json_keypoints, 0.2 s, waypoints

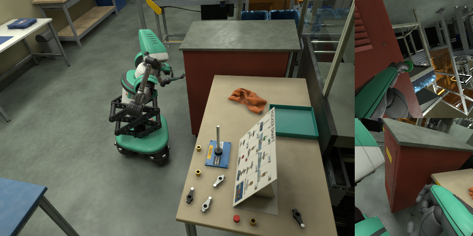R 288 -234 995, -14 31 -94, 91 42 0, 29, tips 16 17 107, 16 78 108, 6 43 74, -10 40 66, -22 39 60. L 433 492 582, 51 42 75, -83 0 56, 96, tips 15 36 106, 22 -129 107, 3 -130 108, -13 -131 105, -30 -124 84. Base. Camera 309 -1782 1922, 1 75 -66, 99 -12 -12
{"right": {"points": [305.7, -271.0, 1108.1, 266.1, -244.6, 995.3, 310.5, -224.1, 995.1], "thumb": [15.9, 16.6, 106.7], "index": [16.1, 77.6, 107.7], "middle": [6.2, 43.4, 74.0], "ring": [-10.4, 40.1, 65.8], "little": [-21.6, 39.0, 59.7]}, "left": {"points": [372.3, 441.5, 491.8, 385.0, 492.6, 614.2, 481.2, 492.1, 549.5], "thumb": [15.0, 36.5, 106.0], "index": [22.0, -129.5, 106.9], "middle": [3.3, -130.3, 107.9], "ring": [-12.6, -130.9, 104.5], "little": [-30.5, -124.2, 84.4]}, "base": [0.0, 0.0, 0.000]}

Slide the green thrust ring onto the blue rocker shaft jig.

{"right": {"points": [305.6, -271.2, 1108.1, 266.0, -244.7, 995.3, 310.5, -224.2, 995.1], "thumb": [15.5, 16.6, 106.8], "index": [16.3, 77.8, 107.4], "middle": [6.2, 44.0, 74.6], "little": [-21.0, 39.1, 59.1]}, "left": {"points": [390.7, 455.0, 525.2, 393.4, 505.2, 648.7, 494.4, 506.0, 591.6], "thumb": [15.0, 36.6, 105.8], "index": [6.0, -126.5, 105.9], "middle": [18.2, -129.3, 107.9], "ring": [-12.5, -131.0, 104.4], "little": [-30.7, -125.6, 83.6]}, "base": [-0.2, 0.0, 0.000]}
